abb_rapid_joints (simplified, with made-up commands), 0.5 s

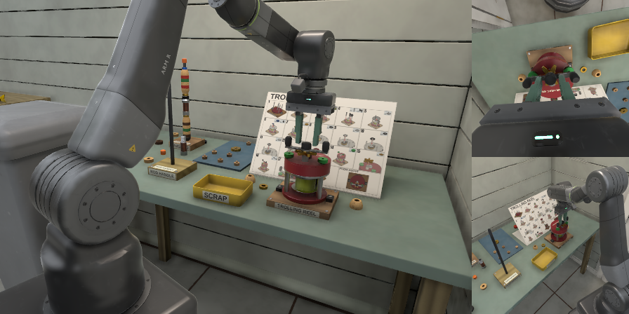R joints -1 37 73 0 71 167, 600 -57 189, 0 0 -100, -23 97 0, 34. Torso joints 362. Base. Camera -113 -454 417, 70 63 -33, 67 -74 2
MoveAbsJ [-1.0,36.5,73.0,-0.2,70.6,167.5], v10, fine, tool0;
g_MoveTo 33.7;
Set_torso [361.8];
Set_base [0.0,0.0,0.0];

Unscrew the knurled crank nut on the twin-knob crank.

MoveAbsJ [-0.9,37.1,73.6,-0.2,69.3,167.3], v20, fine, tool0;
g_MoveTo 0.0;
